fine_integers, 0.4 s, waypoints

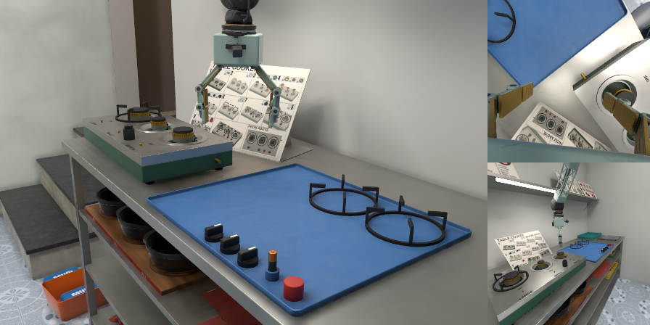R 884 -168 138, -1 2 -100, -71 71 2, 172. Base. Camera 191 -1209 427, 54 79 -30, 83 -56 0
88377,-16773,13752,12043,-29010,-307,17235,0,0,0

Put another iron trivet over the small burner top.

91769,-32043,12000,12046,-29037,-33,17233,-12,2,1
